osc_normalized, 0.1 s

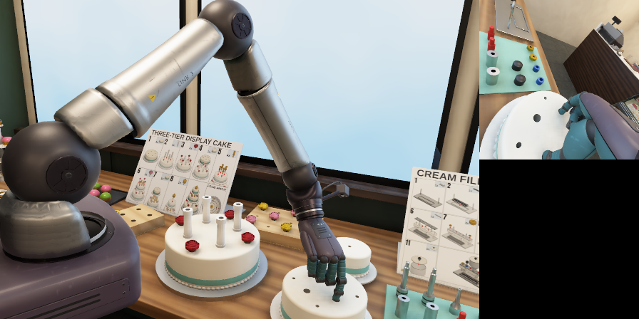R 529 -108 894, 0 -1 -100, -29 -96 1, 46, tips 15 5 124, 15 88 125, 6 44 74, -10 40 65, -21 39 59. Base. Camera -14 -501 1343, 59 76 -28, 80 -60 4

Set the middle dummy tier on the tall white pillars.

[0.000, 0.000, -0.012, 0.000, 0.000, 0.000, 0.03, 0.000, 0.000, 0.000, 0.000, 0.000, 0.000, 0.000, 0.000, 0.000, 0.000, 0.000, 0.000, 0.000, 0.000, 0.000, 0.000, 0.000, 0.000]
